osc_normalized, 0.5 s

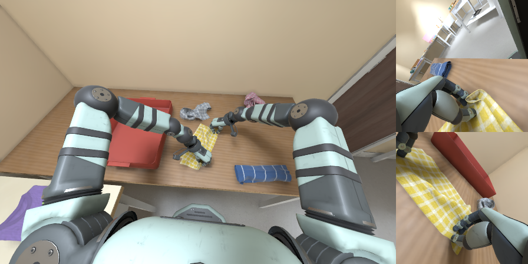R 570 -57 14, 1 0 -100, 29 96 1, 7, tips 13 29 105, 21 46 106, 6 52 105, -8 34 56. L 374 3 13, 1 0 -100, 33 94 1, 12, tips 12 -17 105, 21 -41 105, 5 -43 105, -8 -34 56. Base. Head 5 55. Camera 125 7 638, 57 5 -82, 9 -100 0

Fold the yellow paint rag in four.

[-0.002, -0.013, -0.002, 0.000, 0.000, 0.000, 1.00, 0.017, 0.109, -0.053, -0.019, -0.049, -0.025, -0.006, -0.066, -0.025, -0.001, 0.002, -0.014, -0.003, -0.009, 0.002, 0.000, 0.000, 0.000, 1.00, 0.010, -0.130, -0.038, -0.020, 0.041, -0.016, -0.006, 0.051, -0.025, 0.003, 0.000, -0.016, 0.000, 0.000, 0.000, 0.000, 0.000]
